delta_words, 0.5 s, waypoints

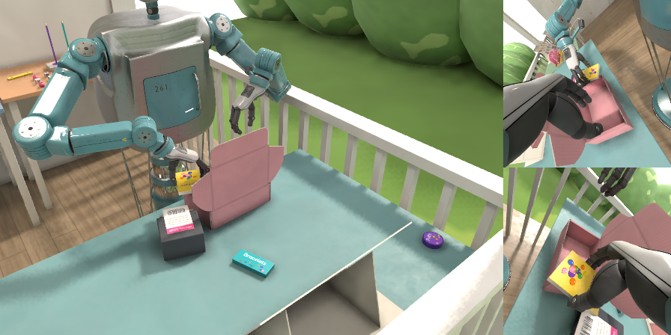R -207 737 1062, 0 100 0, 96 0 28, 70, tips 16 6 125, 21 90 126, 5 90 125. L -36 638 1224, 0 100 0, 66 0 75, 46, tips 15 -16 124, 21 -77 125, 4 -77 125. Base. Camera 1628, -1 55 84, 100 2 0

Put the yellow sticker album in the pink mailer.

R right 101 down 30 away 50 ccw 21 close 15t499518499i500488500m500493499 L right 0 tipaway 0 open 1t500499499i500500500m500500500 B500500500
